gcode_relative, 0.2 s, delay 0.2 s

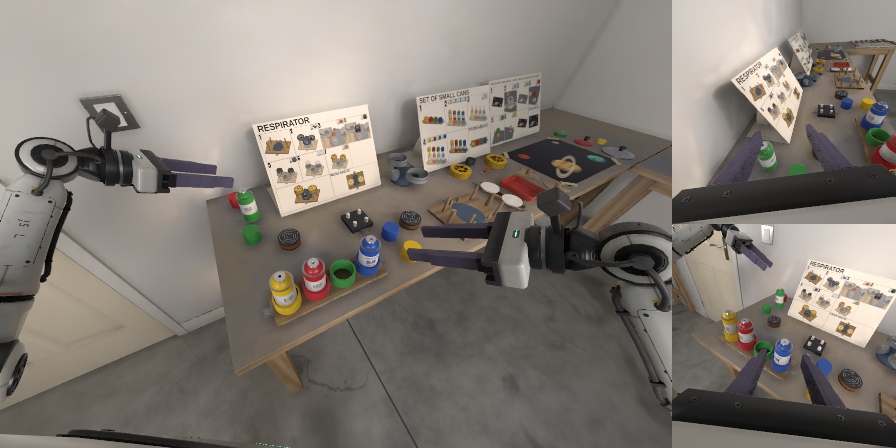R 460 -134 189, 43 73 -53, 86 -50 1, 63. L 596 345 227, 67 -55 -49, -62 -79 4, 80. Base. Head 6 45. Camera 151 8 533, 71 7 -71, 10 -99 0

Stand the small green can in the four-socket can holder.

T2 G91 G1 X25.4 Y8.7 Z-32.5 A2.4 B2.6 C4.1 S80.1
